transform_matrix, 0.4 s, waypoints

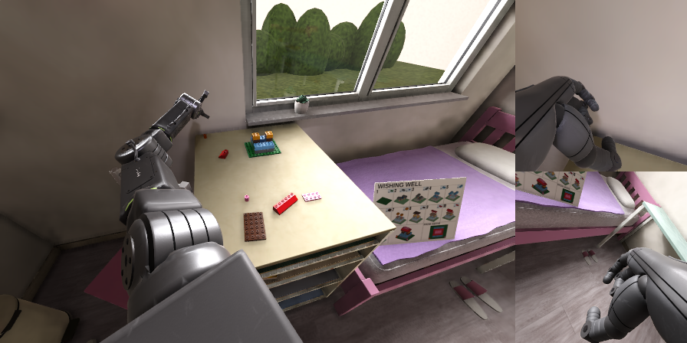R 420 -468 887, 0 0 -100, 99 14 0, 22, tips 14 15 90, 13 63 92, 5 37 62, -8 34 55, -18 33 50. L 349 882 959, 63 30 -72, 31 -94 -12, 24, tips 13 -14 90, 14 -65 91, 5 -37 62, -8 -34 56, -18 -33 50. Base. Head 55 41. Camera 99 70 1302, 43 62 -66, 82 -57 0
right matrix: -0.140 0.990 -0.002 0.420 0.990 0.140 -0.003 -0.468 -0.002 -0.002 -1.000 0.887; gripper: 0.022; thumb: 0.014 0.015 0.090; index: 0.013 0.063 0.092; middle: 0.005 0.037 0.062; ring: -0.008 0.034 0.055; little: -0.018 0.033 0.050
left matrix: 0.712 0.306 0.632 0.349 0.143 -0.944 0.296 0.882 0.687 -0.120 -0.716 0.959; gripper: 0.024; thumb: 0.013 -0.014 0.090; index: 0.014 -0.065 0.091; middle: 0.005 -0.037 0.062; ring: -0.008 -0.034 0.056; little: -0.018 -0.033 0.050
base: 0.000 0.000 0.000
head: 0.959 0.720

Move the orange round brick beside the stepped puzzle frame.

right matrix: -0.140 0.990 -0.002 0.421 0.990 0.140 -0.002 -0.468 -0.002 -0.002 -1.000 0.887; middle: 0.005 0.037 0.061; little: -0.018 0.033 0.049
left matrix: 0.618 0.512 0.597 0.346 0.250 -0.847 0.468 0.918 0.745 -0.140 -0.652 0.952; thumb: 0.014 -0.014 0.091; middle: 0.005 -0.037 0.061; ring: -0.008 -0.034 0.055; little: -0.018 -0.033 0.049
